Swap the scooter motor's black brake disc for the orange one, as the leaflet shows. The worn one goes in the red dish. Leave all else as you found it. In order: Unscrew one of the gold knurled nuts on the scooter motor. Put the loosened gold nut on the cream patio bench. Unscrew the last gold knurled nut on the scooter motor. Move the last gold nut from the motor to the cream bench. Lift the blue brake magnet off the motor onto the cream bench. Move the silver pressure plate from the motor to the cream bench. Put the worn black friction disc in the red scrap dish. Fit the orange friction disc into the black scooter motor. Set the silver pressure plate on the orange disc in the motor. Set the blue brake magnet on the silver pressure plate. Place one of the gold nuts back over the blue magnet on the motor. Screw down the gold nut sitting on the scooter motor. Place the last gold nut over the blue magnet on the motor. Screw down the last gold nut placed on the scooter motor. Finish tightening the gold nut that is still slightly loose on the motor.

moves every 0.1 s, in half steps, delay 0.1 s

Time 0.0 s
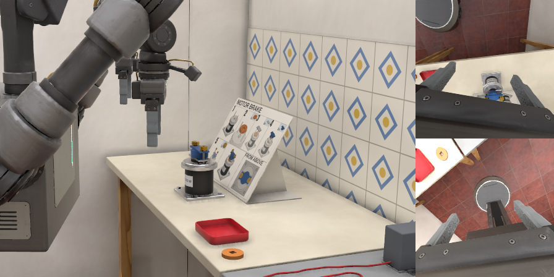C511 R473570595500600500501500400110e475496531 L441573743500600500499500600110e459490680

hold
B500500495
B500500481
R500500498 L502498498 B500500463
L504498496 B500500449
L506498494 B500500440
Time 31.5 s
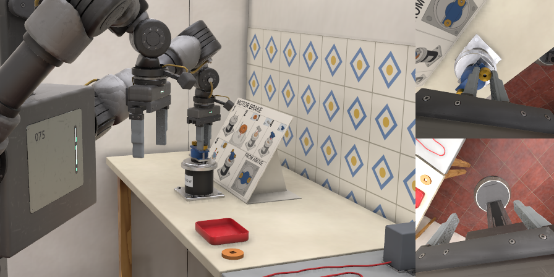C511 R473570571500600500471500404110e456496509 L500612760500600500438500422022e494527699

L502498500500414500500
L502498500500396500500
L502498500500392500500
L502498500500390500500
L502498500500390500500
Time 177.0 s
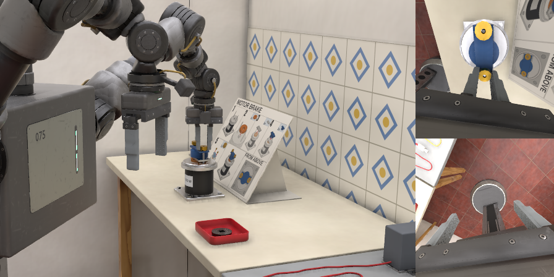C511 R474570548500600500465500406110e447493489 L500612760500600500599500488022e486517700

L496500498500616500500
L496500498500616500500
L496500498500618502500
L496500498500618502500
L496500498500618500500
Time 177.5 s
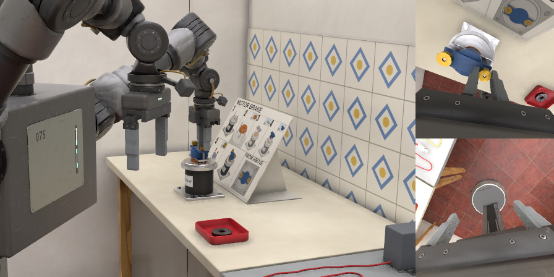C511 R474571548500600500465500406110e447493489 L500612760500600500535500406022e493525699

L496500498500618500500e514520499
L496500500502618500500e510512497
L496500500502618500500e504506500
L496500500500616500500e500502500
L496500500500616500500e498498500
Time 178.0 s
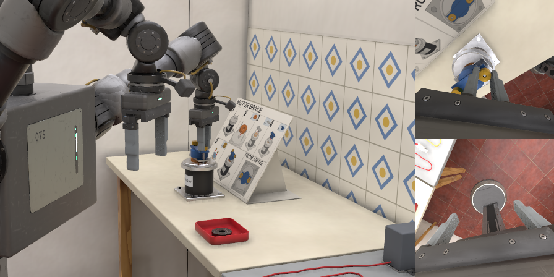C511 R474571548500600500465500406110e447493489 L500613759500600500432500426022e495528699

L496500500500618500500e500500500
L496500500500618500500e502502500
L496500500500618500500e500500500
L496500500500618500500e500502500
L496500500500618500500e502506500
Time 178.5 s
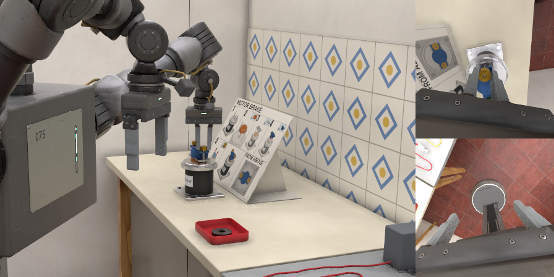C511 R474571548500600500465500406110e447493489 L500613759500600500404500527022e495528699

L496500500500610500500
L498500500500568500500
L498500500500524500500
L498500500500504500500
hold
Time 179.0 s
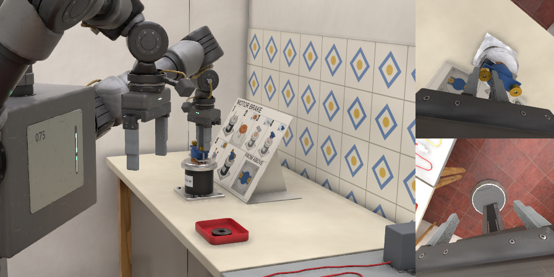C511 R474571548500600500465500406110e446493489 L500613759500600500438500579022e496531699

hold
L498500500500500500514
hold
hold
hold
hold
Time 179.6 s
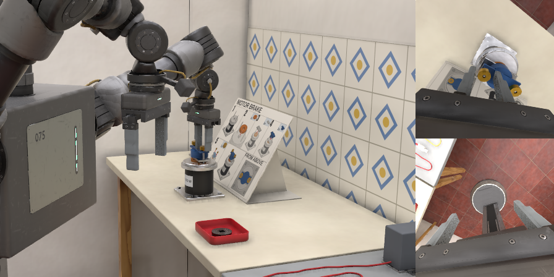C511 R473570548500600500465500406110e446493489 L499613760500600500439500579036e496531699

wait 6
L500500500
hold
hold
L500488500500454500500
L500476500500408500500e480460497
L498472502500392500500e472452498
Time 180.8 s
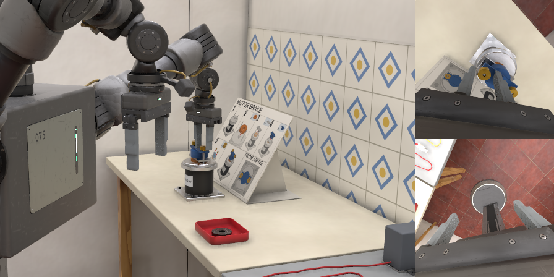C511 R474570548500600500465500406110e447493489 L500611760500600500416500554036e494527699

L498474502500390500500e470458500
L497478508500388500500e468464504
L495482512500388500500e466466506
L495486514500392500500e467470508
L495488514500392500500e467476510
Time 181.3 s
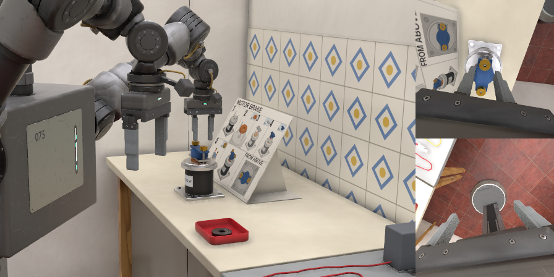C511 R473570548500600500465500406110e447493489 L499605762500600500410500456036e485517700

L493488515500390500500e465478511
L491490517500390500500e465482513
L493492517500390500500e467484512
L493494519502390502500e467486512
L495496518502392502500e469490512
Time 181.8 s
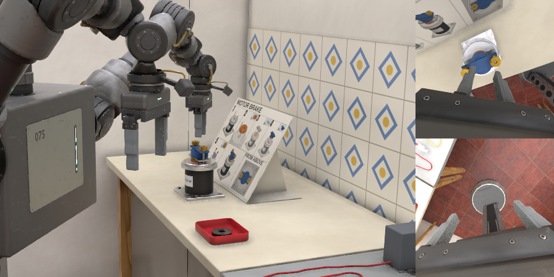C511 R473571548500600500465500406110e447493489 L497603767500600500493500400036e475512704

L493498519500390500500e471498516
L493500519500390500500e473500518
L491504517500392500500e479504516
L493506517502392500500e489508513
L493508519502390502500e491510513
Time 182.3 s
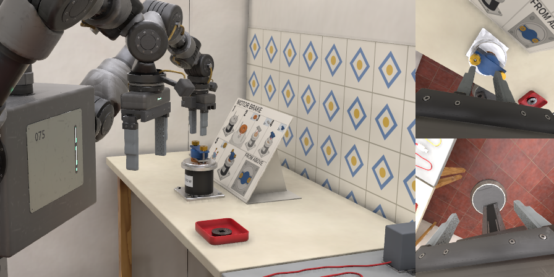C511 R473571548500600500465500406110e447493489 L495603772500600500582500443036e469513709

L495508516500390502500e493512513
L493512515500392500500e497514512
L493514515502390500500e497514512
L495516512500390500500e499516512
L497520510500390500500e503518510
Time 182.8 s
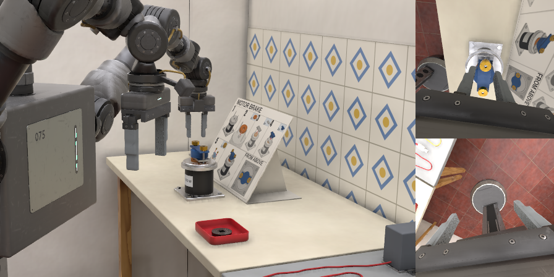C511 R473570548500600500465500406110e447493489 L493607776500600500591500541036e467516712

L496522506500390500500e505516508
L498524502500388500500e504514506
L500524500500398500500e506514506
L500516500500436500500
L500504500500478500500
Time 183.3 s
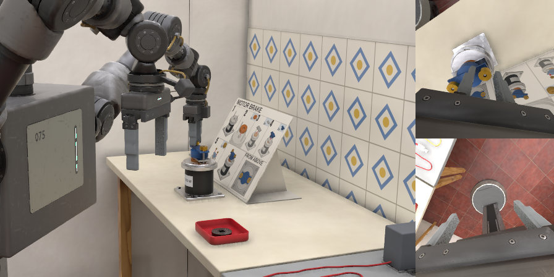C511 R473571548500600500465500406110e447493489 L493613777500600500524500597036e469520714

L500498498500496500500
hold
L500500498500500500475
L500500500
hold
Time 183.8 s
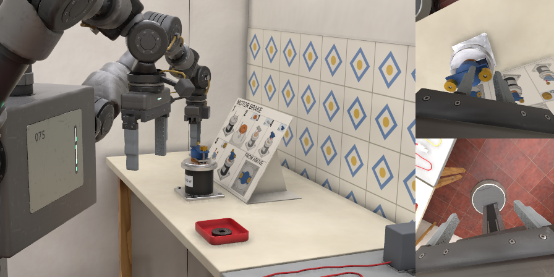C511 R473571548500600500465500406110e447493489 L493613777500600500522500597035e469520714

hold
hold
hold
L498500498500508500500
L498500498500548500500
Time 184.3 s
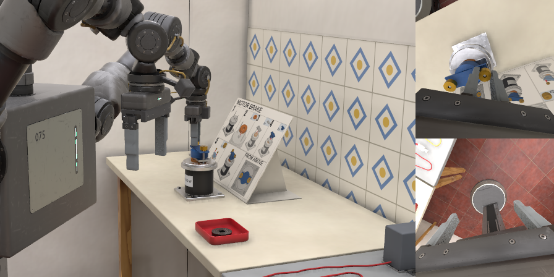C511 R473571548500600500465500406110e447493489 L493613777500600500525500597022e469520714

L498500498500588500500
L498500498500608500500
L498500498500612500500
L498500498500612500500
L498500498500614500500
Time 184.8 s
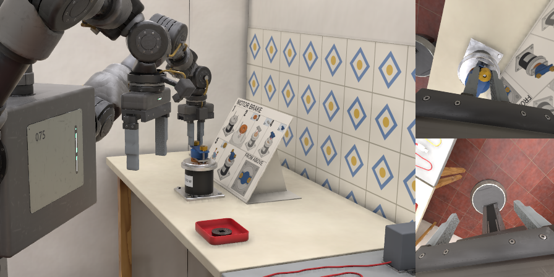C511 R474571548500600500465500406110e447493489 L493613777500600500593500537022e473523713

L498500498500612500500
L498500498500612500500
L498500498500612500500
L498500498500614500500
L498498498500612500500
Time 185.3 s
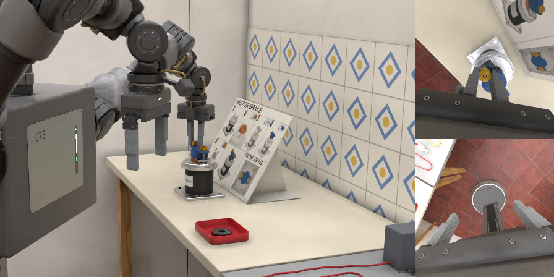C511 R474571548500600500465500406110e447493489 L493613777500600500578500438022e477530714

L498498498500612500500
L498498498500612500500e504518506
L498498498500614500500e498506506
L498498498500612500500e500502502
L498498498500610500500e498500502
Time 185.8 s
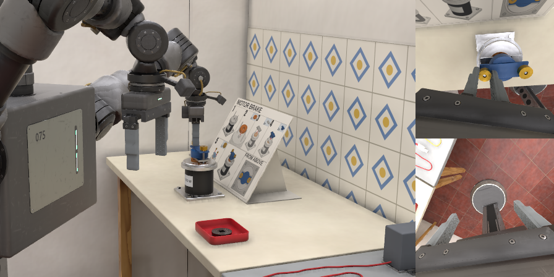C511 R474570548500600500465500406110e447493489 L493613777500600500485500401022e479533715

L498498498500612500500e498500502
L498498498500612500500e498500502
L498498498500612500500e498498502
L498498498500612500500e498496500
L498498498500612500500e500500500
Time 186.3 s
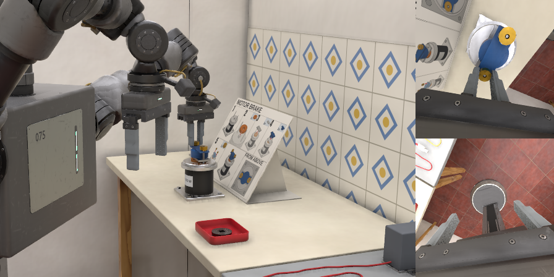C511 R474570548500600500465500406110e447493489 L493613777500600500407500464022e479533715

L498498498500612500500e500502502
L498498498500614500500e500500500
L498498498500612500500e498502502
L498498498500614500500
L498498498500606500500e502510502
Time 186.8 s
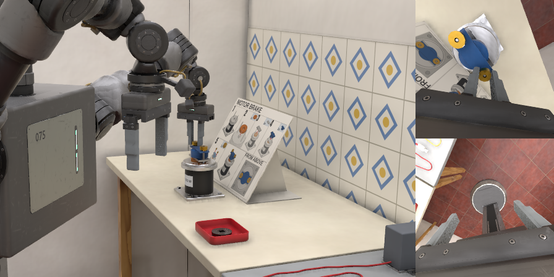C511 R474571548500600500465500406110e446493489 L493613777500600500421500562022e479535715

L498498498500568500500
hold
hold
hold
L498498498500504502522
hold
